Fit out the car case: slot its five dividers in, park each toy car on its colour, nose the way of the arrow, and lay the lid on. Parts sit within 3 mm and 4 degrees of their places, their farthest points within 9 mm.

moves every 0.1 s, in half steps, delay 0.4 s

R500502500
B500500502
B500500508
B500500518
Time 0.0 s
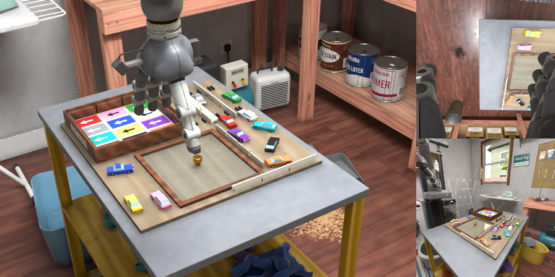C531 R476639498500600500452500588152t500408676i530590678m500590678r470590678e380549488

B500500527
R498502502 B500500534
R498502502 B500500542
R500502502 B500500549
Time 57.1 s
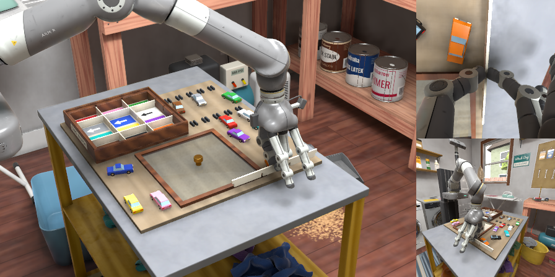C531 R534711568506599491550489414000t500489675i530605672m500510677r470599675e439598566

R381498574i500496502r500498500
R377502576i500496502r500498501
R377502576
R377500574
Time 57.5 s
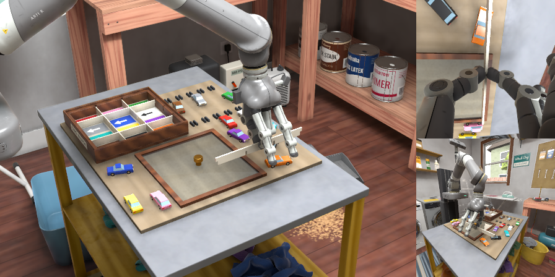C531 R521699576506599491550489414000t500489675i530601674m500510677r470597676e429581570

R377500574
R377500576
R379502576
R379502574
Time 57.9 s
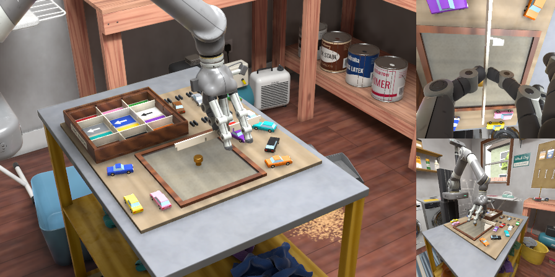C531 R492699595506599491550489414000t500489675i530596676m500510677r470595676e409565580

R379500574
R379500576e456492527
R383502572
R391502566
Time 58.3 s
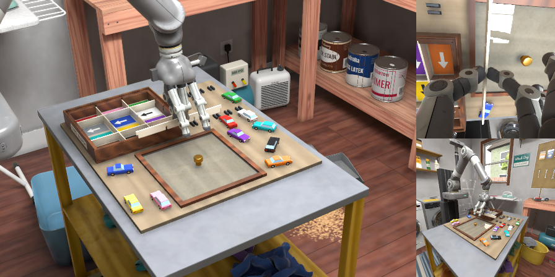C531 R468699610506599491550489414000t500489675i530596676m500510677r470595677e398559585

R413508553
R443520533
R472530516
R490534504
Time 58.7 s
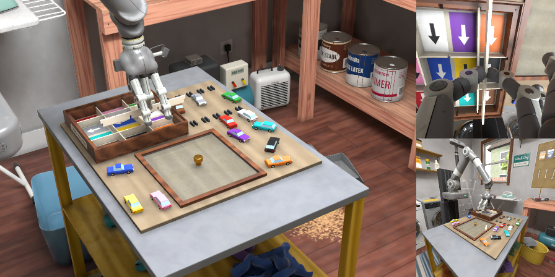C531 R442699626506599491550489414000t500489675i530596676m500510677r470595677e384555590

R498526500
R500512498
hold
hold
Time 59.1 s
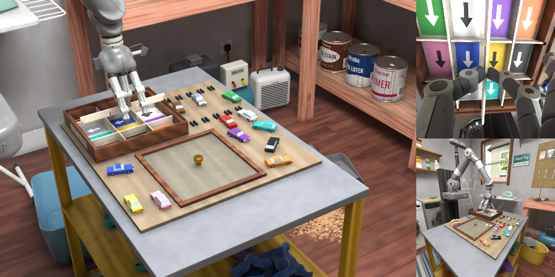C531 R429702634506599491550489414000t500489675i530596676m500510677r470595677e379556595

hold
R496510500498500498500
R496516500496500498500
R496516500
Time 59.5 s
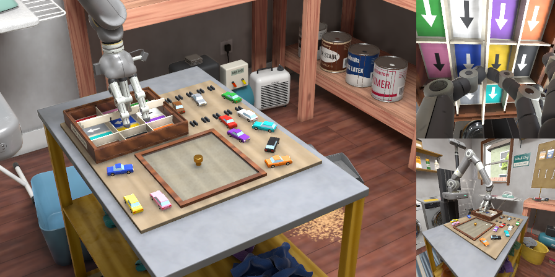C531 R429706635506599491550489414000t500489675i530596676m500510677r470595677e380558597

R498514500
R498512498500498498500
R498512498
R496510498500502500500
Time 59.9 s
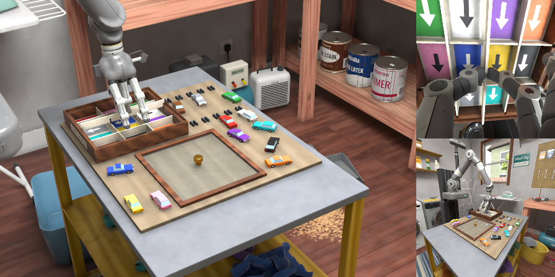C531 R429707635506599489550488414000t500489675i530596676m500510677r470595677e380559599

R496510496
R496512498
R498516498
R498520498
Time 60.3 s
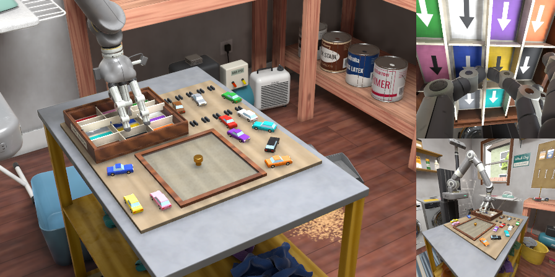C531 R428710635507599489551487415000t500489675i530596676m500510677r470595677e380560600

R498522498
R498520498
R498514498
hold
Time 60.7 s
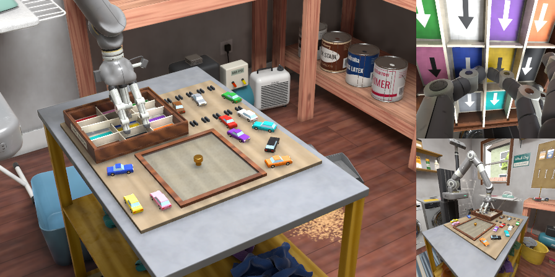C531 R428712635507599489550487414000t500489675i530596676m500510677r470595677e381561602

hold
R498512498
hold
Rt500512495i500499500m500479490
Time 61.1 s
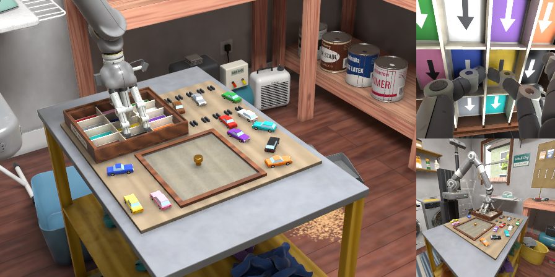C531 R428714635507599489550487414000t500490674i530596676m500510677r470595677e382563603

R498508498t500504498m500492497
R498504498t500499500i500501500m500501500
Rt500498500i500501500m500501500
Rt500496500m500502500
Rm500502500
R498500498t500497500m500502500
hold
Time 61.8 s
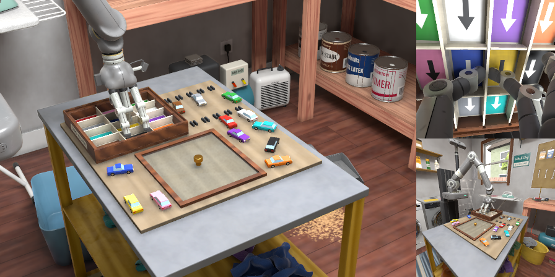C531 R428714635507599489550487414000t500489674i530596676m500512678r470595677e382563603

hold
Rt500498501i500508496m500501500r500509496
hold
R498498498t500495501i500511494m500504500r500511494
R498482498t500484501i500514491m500513500r500513492
R500462500500498500500t500477500i500514490m500521500r500517488
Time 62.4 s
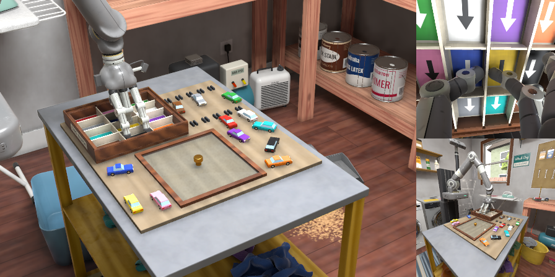C531 R428715635507599489550487414007t500485674i530596676m500515678r470595677e382563603

R502446502500492500500t500473500i500513490m500526500
R506442504502480498500t500474500i500511491m500525500r500511491
R518458512504456498500m500517500r500507494
R530480521504432500500i500505496
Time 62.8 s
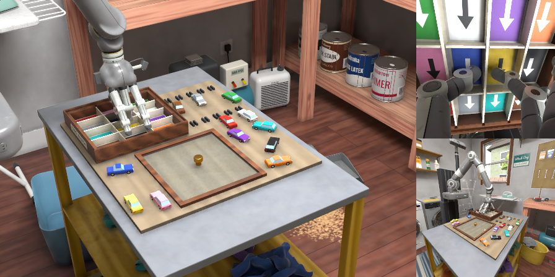C531 R428712635507599489550487414022t500477676i530610668m500522678r470609669e381562602

R542496529506416500500
R543500531506406500500
R544500529508408500500r500501499
R542500527508412502500
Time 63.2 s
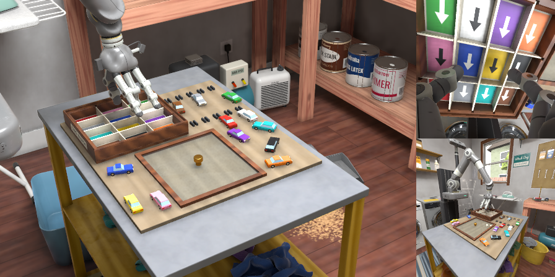C531 R431701637510599493569488429075t500450676i530623658m500548678r470623659e379556595

R542502527506414504500
R542502527506414504500e593542470
R542502527506414506500
R542500527504416506500e592560474
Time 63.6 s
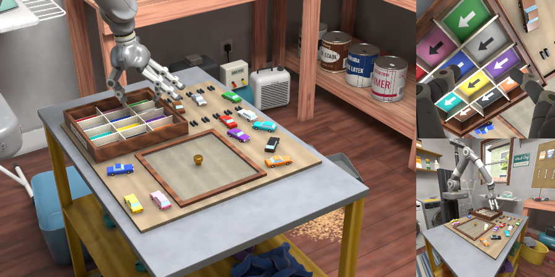C531 R441701644510599505599491489080t500447676i530624657m500550678r470624657e389557589

R540502529502416506500e586568483
R538502529502418506500e578572495
R538502529502418506500
R540502529500418506500
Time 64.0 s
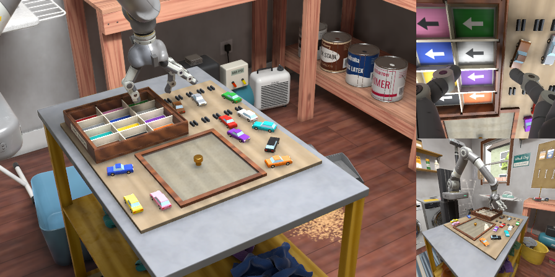C531 R451701651500599511585494552080t500447676i530624657m500550678r470625657e406563582

R538502529498418504500
R535502531498420504500
R530510525498430504500
R522530516498450502500
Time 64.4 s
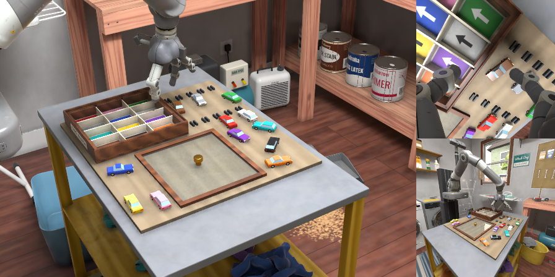C531 R459701657488599508537497593080t500447676i530624657m500550678r470625657e421575579

R512546510500470500500
R502548504
R498536500500498498500
R498518498
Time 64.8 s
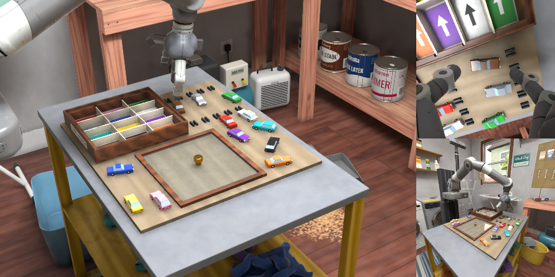C531 R467702663483598498483499598080t500447676i530624657m500550678r470625657e428590586

hold
hold
R496510496
R496522496
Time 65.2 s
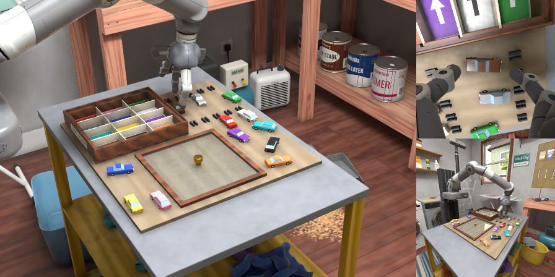C531 R468711664483598496474499597080t500447676i530624657m500550678r470625657e430598590

R496528498
R496524498
R496520498
R496514498
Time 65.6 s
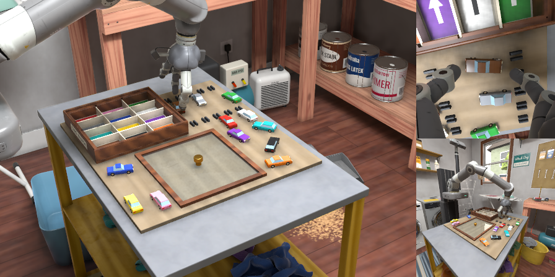C531 R468713664483598496474499597080t500447676i530624657m500550678r470625657e430599591

hold
hold
R498500498
hold
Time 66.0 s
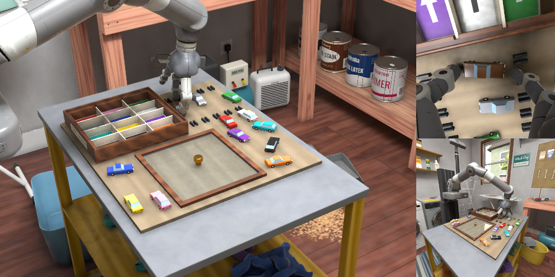C531 R468718664483598496474499597080t500447676i530624657m500550678r470625657e431601591

Rt500504500m500496500
Rt500505500m500495500
Rt500505500m500495500
Rt500505500m500495500
Rt500505500m500495500
Rt500505500m500495500
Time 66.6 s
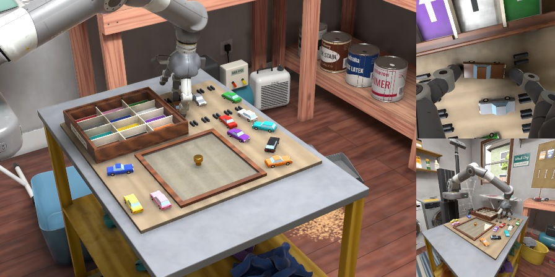C531 R468718664483599497474499597077t500448676i530624657m500549678r470625657e431602591

Rt500505500m500495500
Rt500501500m500498500
Rt500503499i500496504m500494499r500496504
Ri500493506r500493506
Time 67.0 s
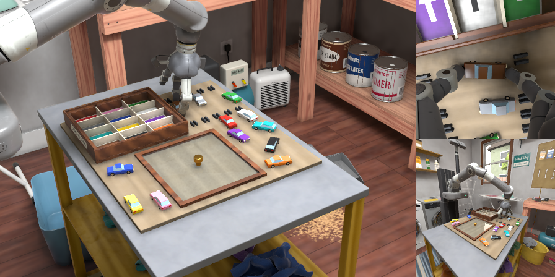C531 R468718664483599497474499597066t500454676i530624657m500543678r470625657e431602591

Rt500504499i500493506m500493499r500493506
Ri500493505r500493506
Rt500504500i500493505r500492506
Ri500493505
Ri500492505r500497502
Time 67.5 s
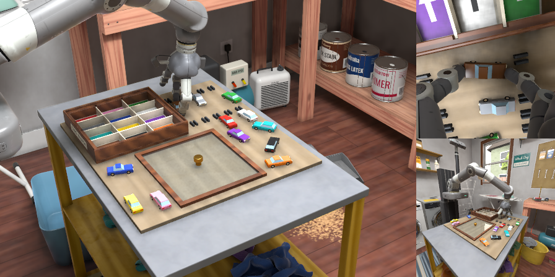C531 R468718664483599497474499597064t500455676i530620661m500542678r470620661e431602591

Rr500497502
R500500498500498500500
R502500498i500497502r500497502
R504500496500496500500
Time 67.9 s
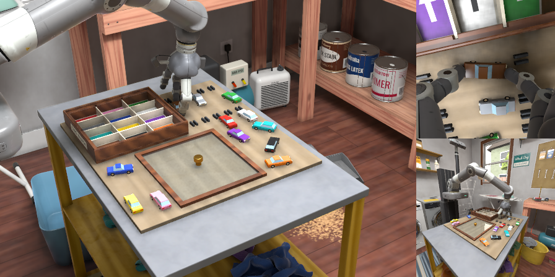C531 R468718664483599497474499597063t500455676i530612667m500542678r470612667e431602591

R508500494500492500500
R512502494500486500500
R512502494500480500500
R512502494500472500500
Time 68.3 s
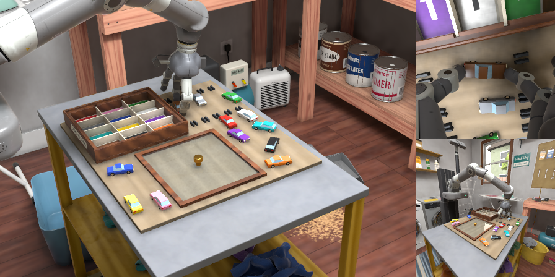C531 R469718664483598496473499596063t500455676i530606670m500541678r470610669e431602592

R512502494500466500500
R510502494500464498500
R508502496500464498500
R506502496500470500500
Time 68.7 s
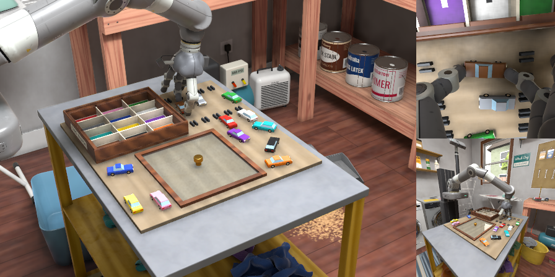C531 R472718663483598494461499592062t500456676i530605671m500541678r470609669e431604592

R502502496500480500500
R500502496500490498500
hold
hold
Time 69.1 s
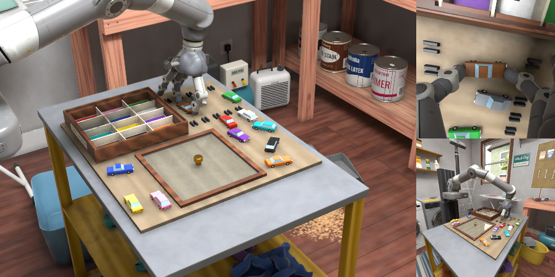C531 R474718662486598490438499578062t500456676i530605671m500541678r470609669e431606594

Rm500495500r500499500
Rt500501500m500498500
Rt500499500m500501500r500501500
Rt500497500m500502500
Rt500496500m500503500
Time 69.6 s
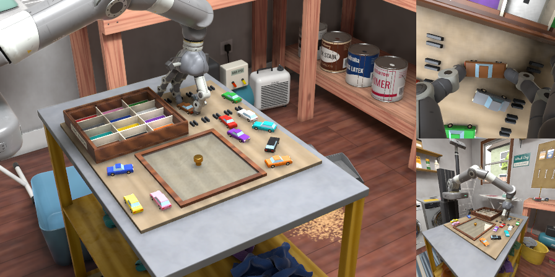C531 R475718662487599489433499574062t500456676i530605671m500541678r470608670e431607594

Rt500495500m500504500
Rt500493500i500509494m500508500r500505496
Ri500514490
Ri500515489m500504500r500513490
Ri500511491
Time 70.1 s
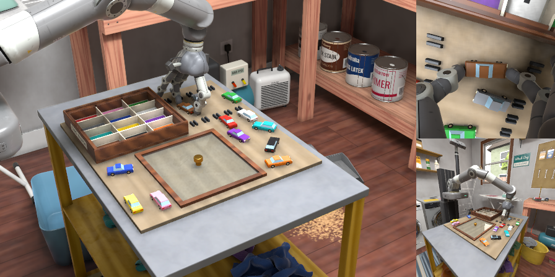C531 R475718662487599489433499574068t500453676i530605671m500544678r470610669e431607594

Ri500507494r500511490
Rr500508493
Ri500503498r500505496
Rr500505496
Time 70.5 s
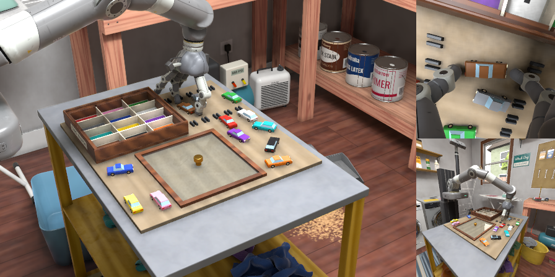C531 R475718662487599489433499574080t500448676i530619662m500551678r470615665e431607594

hold
R496496498
R496474496504500494500
R496448496510500488500e500460472
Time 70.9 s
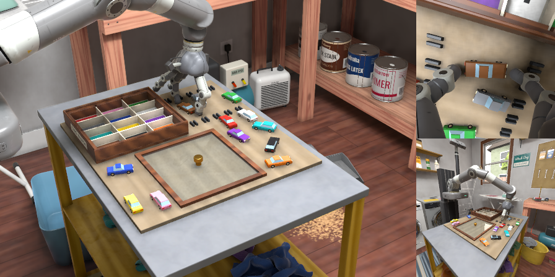C531 R475718662487599489433499574080t500447676i530625657m500551678r470623658e431607594

R496434494512500486500r500502498
R496438496512500486500
R496452498510500490500
R496466498506500492500
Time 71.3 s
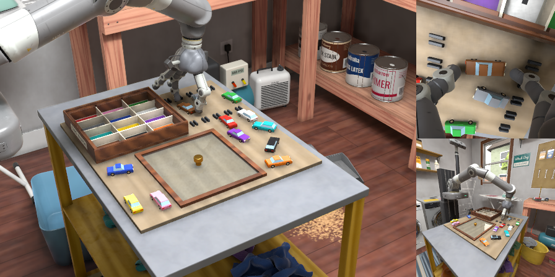C531 R475714662490599491433500574080t500447676i530625657m500551678r470623658e431604593

R498484498
R498496498
hold
hold
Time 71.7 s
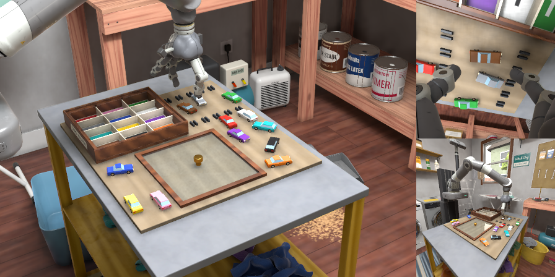C531 R475702662499600500433500574080t500447676i530625657m500551678r470623659e428589585

hold
Rt500494502m500506502
Rt500483504m500519503
Rt500468502m500528502
Rt500469500m500530499
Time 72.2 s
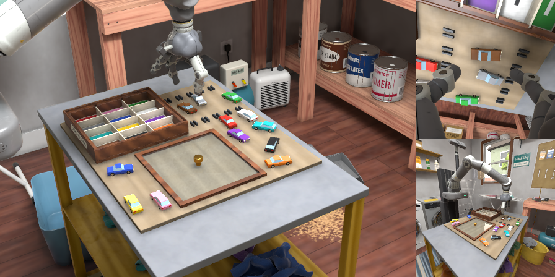C531 R475700662500600500433500574080t500447676i530625657m500551678r470623659e427587584

Rt500474496m500523497
Rt500487497
Rt500493498
Rt500497499
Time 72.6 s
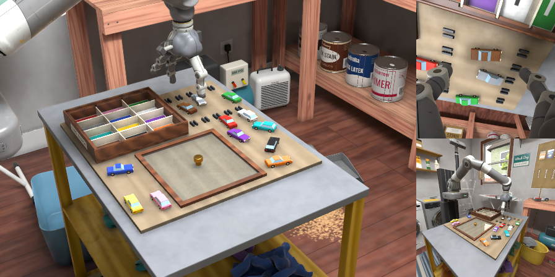C531 R475700662500600500433500574123t500426680i530625657m500573681r470623659e427587584

Rt500503500m500496500r500502498
R500500496502502500500t500512500m500488500
R504500494502504500500
R514500488500510500500t500510499m500490499
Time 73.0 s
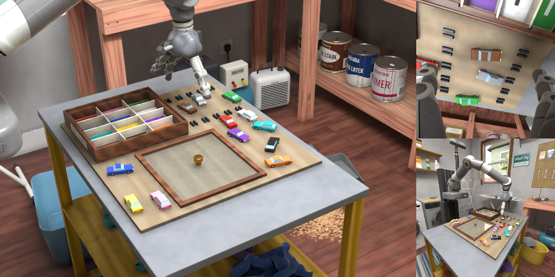C531 R475700662500600500433500574152t500408676i530625657m500590678r470623659e427587584

R526502482500516500500t500508499m500490499
R542502475502524502500t500507499m500489499
R555500465504532502500t500506499m500488500
R565500457504540502500t500507499m500487500
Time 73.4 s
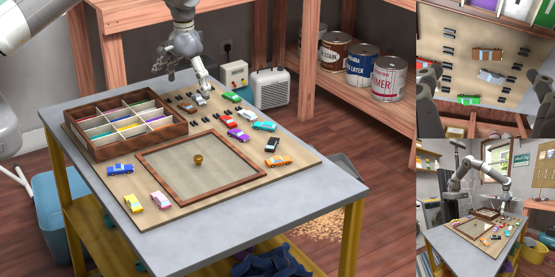C531 R476700661500600501434499576137t500418677i530625657m500579679r470622660e428587583

R573502453504544502500t500507500m500487501
R575502455504544500500t500508500m500487500
R575500453504544500500t500509500m500488500
R575500451504546500500t500509500m500488496
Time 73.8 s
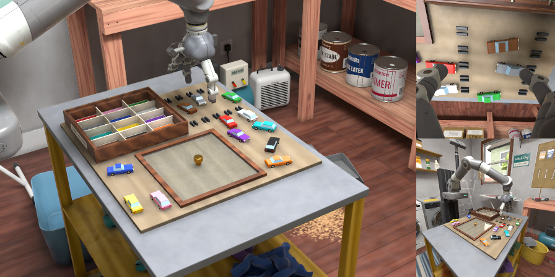C531 R486700655499600502452498588116t500426676i530625657m500565678r470622660e430589581

R577500451504546500500t500509500m500488490
R575502451504544500500t500510500m500487484
R573502453504544498500t500510500m500489486
R567500457504542498500t500510500m500489491
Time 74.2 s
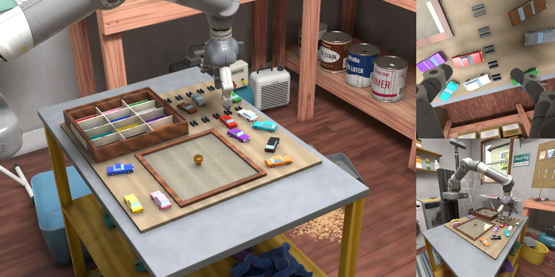C531 R504700646499600505484495599092t500435676i530625657m500550678r470622660e434595577

R557502459504536498500t500511494m500490497
R545508467502530498500t500512489m500489499
R532518475502522498500t500512486m500495500
R516538484502514498500t500513486m500495500
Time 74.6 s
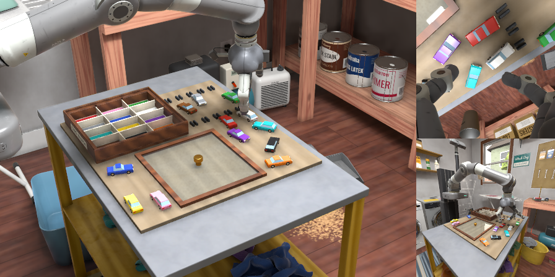C531 R521701636501600508519492598065t500445676i530625657m500534662r470622660e438603575

R504554490t500510491
R498554494500502498500t500508496
R494542496t500506499
R492524496t500505501
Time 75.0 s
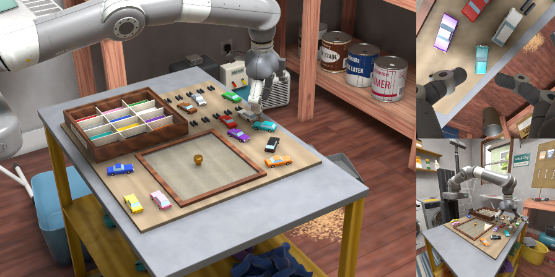C531 R531703630503599510539490592040t500460665i530625657m500524660r470622660e441613576

Rt500507501
Rt500504499i500498501m500494498r500502498
Rt500503500i500499500m500501500r500503497
R492502496t500503498i500499501m500495498r500502498
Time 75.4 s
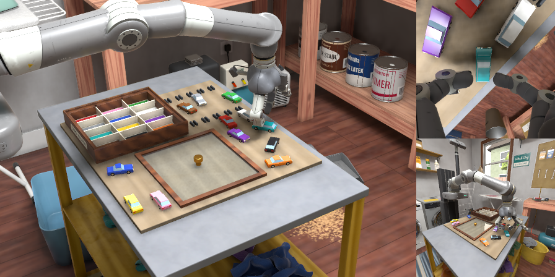C531 R532714629503599510541490591028t500470657i530625657m500521660r470622660e443620576

R492510496500498500500t500502500i500502499m500503501r500505496
R492520498500496500500
R490522498500496498500r500504497
R490518498500496498500r500501499
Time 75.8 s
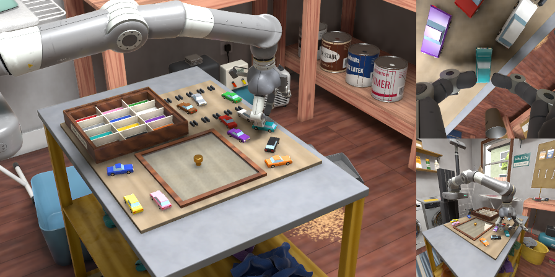C531 R532714629504599510541490591021t500475658i530623658m500519659r470621660e443620576

R492506496
hold
hold
Rr500502498
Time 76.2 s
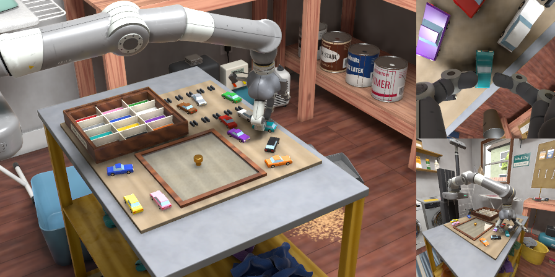C531 R532718629504599510538490592021t500476658i530624657m500521660r470626656e443622577

Rt500504500m500496500r500502498
Rt500505500m500495500
Rm500495500
Rt500504500m500495500
Rt500499500m500498500
